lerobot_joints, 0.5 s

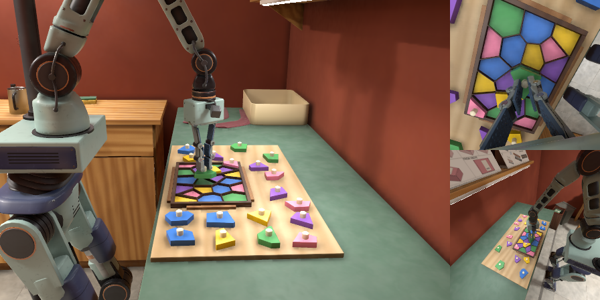R joints -9 22 -4 129 3 28 56, 394 31 82, 0 0 -100, -81 -59 0, 14. Torso joints 418. Base. Camera 386 -1007 477, 6 94 -32, 100 -6 2
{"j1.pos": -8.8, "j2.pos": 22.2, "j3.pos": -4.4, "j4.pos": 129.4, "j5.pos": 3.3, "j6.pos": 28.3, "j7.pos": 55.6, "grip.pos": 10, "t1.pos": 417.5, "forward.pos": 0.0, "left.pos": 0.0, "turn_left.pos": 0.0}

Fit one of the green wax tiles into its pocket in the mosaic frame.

{"j1.pos": -8.8, "j2.pos": 23.5, "j3.pos": -4.2, "j4.pos": 129.4, "j5.pos": 3.6, "j6.pos": 27.0, "j7.pos": 55.5, "grip.pos": 6, "t1.pos": 417.5, "forward.pos": 0.0, "left.pos": 0.0, "turn_left.pos": 0.0}
